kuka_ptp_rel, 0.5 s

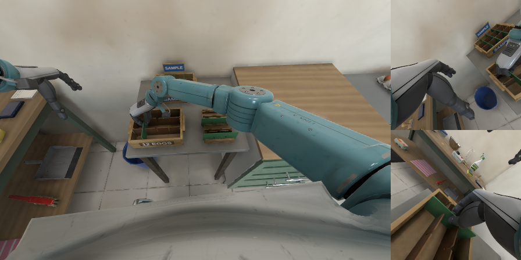R joints 70 -10 -85 44 98 -46 -50, 481 175 10, 1 11 -99, 1 99 11, 0, tips 16 41 124, 21 54 125, 5 54 126. L joints 41 66 -22 126 58 -87 41, 451 334 203, 0 0 -100, -100 0 0, 96, tips 15 12 123, 21 -106 124, 4 -106 125. Torso joints 364. Camera 117 -8 516, 51 -6 -86, -12 -99 0

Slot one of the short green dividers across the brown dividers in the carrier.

R: PTP_REL {A1 -1.73, A2 -1.59, A3 0.91, A4 -3.96, A5 0.42, A6 0.20, A7 -3.65}
L: PTP_REL {A1 0.04, A2 -0.05, A3 -0.03, A4 -0.02, A5 -0.02, A6 -0.04, A7 -0.01}
